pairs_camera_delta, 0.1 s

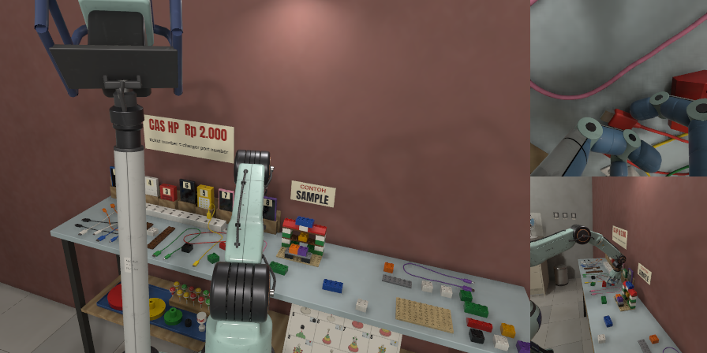R -98 257 1497, -24 91 34, -94 -13 -32, 31, tips 0 28 101, 18 11 132, -19 11 132. Base. Camera 829, 4 -92 -39

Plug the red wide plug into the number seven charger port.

position x=+0 y=+0 z=-1 rotation rx=+0.0 ry=+0.9 rz=+0.4 grip=-1 thumb thumb_x=+0 thumb_y=+0 thumb_z=+0 index index_x=+0 index_y=+0 index_z=+1 middle middle_x=+0 middle_y=+0 middle_z=+1 | base forward=+0 left=+0 turn_left=+0.0
